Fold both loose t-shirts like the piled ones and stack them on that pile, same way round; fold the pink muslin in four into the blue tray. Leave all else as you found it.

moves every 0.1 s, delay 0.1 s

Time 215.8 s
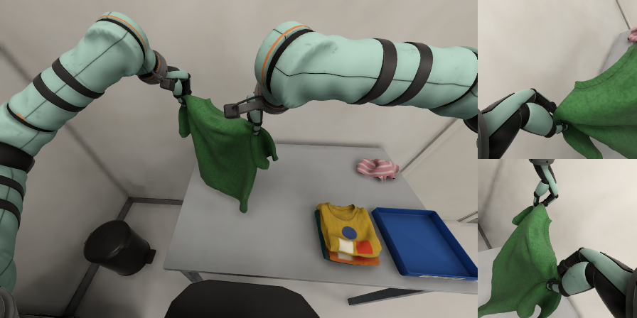C547 R511559330501600507482494598000t514533605i519543605m503540605e590525298 L466559360501599514459513410000t513467605i522460605m502462606e398551299

R500499498
R495498496499500501500 L500498502500503501500
R489498493 L498498506499506501500
R483498491498500502500 L496498510499510501500
R478498489497500503500 L495498512499512501500
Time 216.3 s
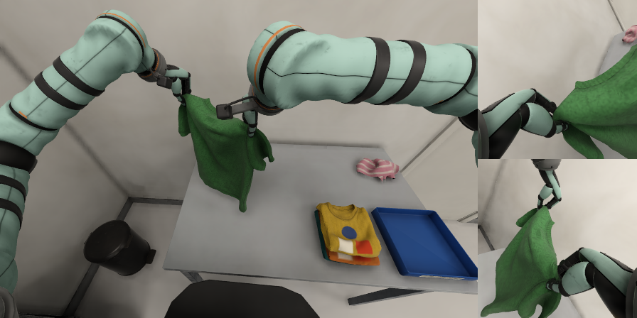C547 R508559328500600505482495598000t514533605i519543605m503540605e588524299 L465559363500599513453512412000t513467605i522460605m502462606e399551300

R474498488496501503500e479497506 L495498513499513502500
R472497488496501503500e476497506 L495497513499515502500
R472497489496501504500e477498505 L495496512499515502500
R472497490496501504500e477498504 L496497511499514502500
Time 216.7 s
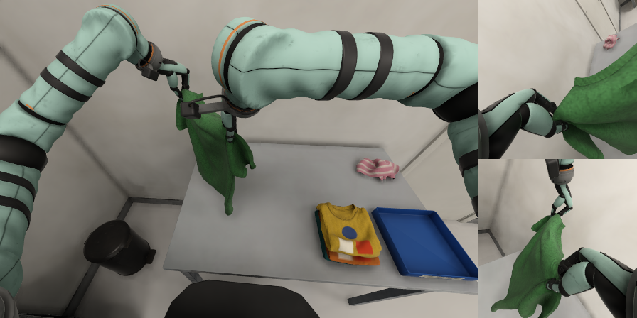C547 R496559324495600499484500599000t514533605i519543605m503540605e578522301 L463559369501599510435508424000t513467605i522460605m502462606e402553301

R472497492496501504500e475500504 L496497509500513501500
R472496494496501504500e475500503 L497496507500512501500
R472496495496501504500e474501502 L496496505499512502500
R472497496496502504500e474504502 L496496504499512502500
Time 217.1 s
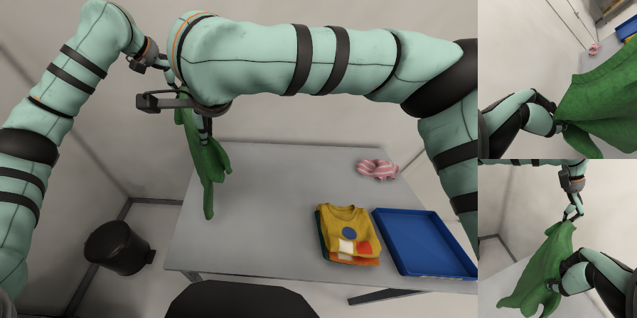C547 R483558321490599492485506599000t514533605i519543605m503540605e567520302 L461558373501600509421506439000t513467605i522460605m502462606e406552304

R471496497496502504500 L497496504499512501500
R471496497496502503500 L497495504499511501500
R471497497496503503500 L497496503499511501500
R472496498496503504500 L497495502499510501500
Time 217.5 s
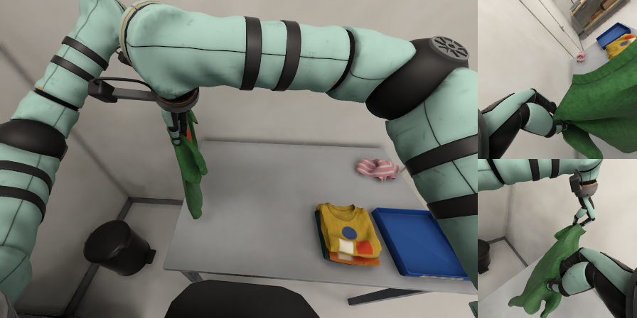C547 R469557320485598486488513599000t514533605i519543605m503540605e555520302 L459557376500600507411504454000t513467605i522460605m502462606e410550306

R474496499496502504500 L497495501500509501500
R478496499497502503500 L498496500500508501500
R484497499498502502500 L499496500500506501500
R489497499499502502500 L500497499500503501500
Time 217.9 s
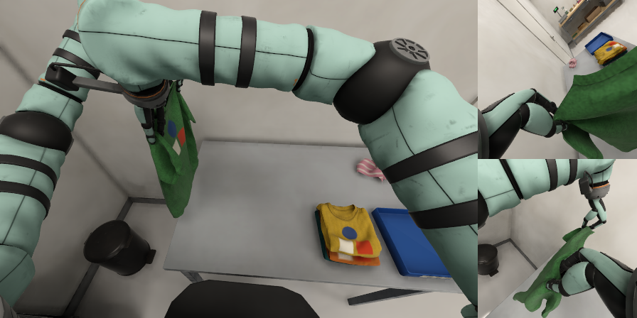C547 R458556320481596480491518598000t514533605i519543605m503540606e544520300 L457556377501600506406502467000t513467605i522460605m502462606e414547308

R495497499 L501497498
R500498498500500501500 L501498498500501500500
hold
hold
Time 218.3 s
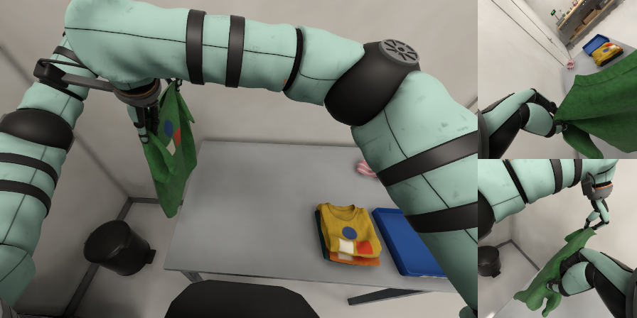C547 R455556320479596480492519598000t514533605i519543605m503540606e540521299 L457556377500600506405502469000t513467605i522460605m502462606e415547309

hold
hold
hold
R502498498 L502498498
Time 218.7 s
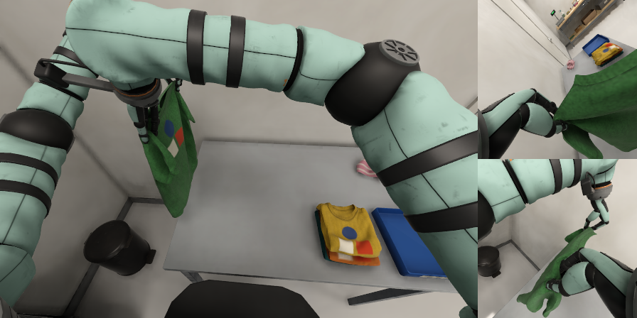C547 R455556320479596480492519598000t514533605i519543605m503540606e541521299 L457556377500600506405502469000t513467605i522460605m502462606e414547309

hold
hold
hold
hold
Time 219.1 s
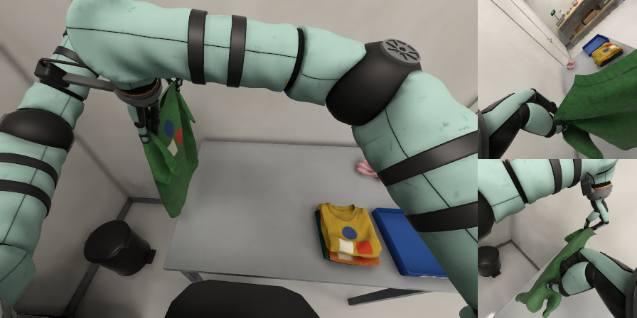C547 R455556320479596480492519598000t514533605i519543605m503540606e541521299 L457556377500600506405502469000t513467605i522460605m502462606e415547309

R501499499
R501504499e500502500 L501504499499500500500e502505502
R501513499e501504499 L501513499e500514503
R502521500e501509500 L501521499e497522503
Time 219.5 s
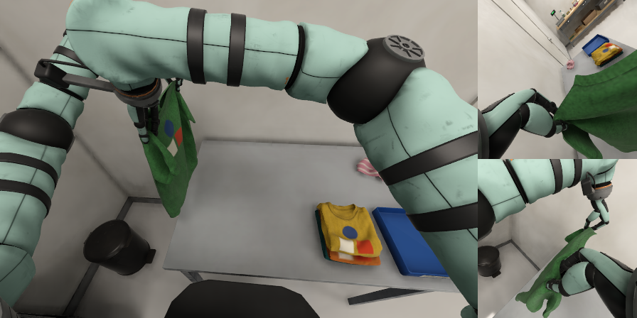C547 R455556319479596480492519598000t514533605i519543605m503540606e541519299 L457556376500600505405502469000t513467605i522460605m502462606e415545309

R501523500499500500500e501511501 L501524500e495524503
R501524499e500512501 L501525500e495525502
R501521498e500512502 L501521498e495523503
R501516498e500511501 L501516497e495519503
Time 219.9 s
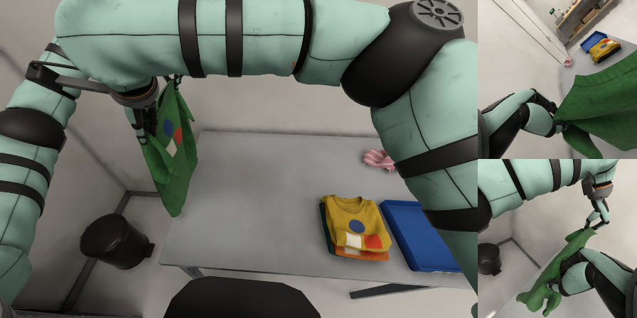C549 R455557316479595479492520598000t514533605i519543605m503540606e541513295 L457558373500600505405502469000t513467605i522460605m502462606e412546305

R502511497501500500500e500508500 L501510496e496515503
Re500502498 L501501497e497507502
R501498497
hold
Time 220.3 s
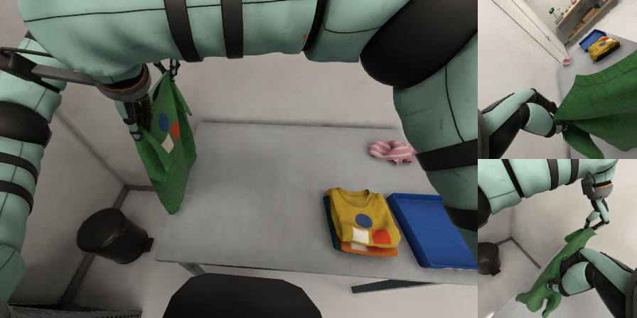C551 R455553312479596480492519598000t514533605i519543605m503540606e541507291 L456553369500600505405502469000t513467605i522460605m502462606e409544303

hold
hold
hold
hold
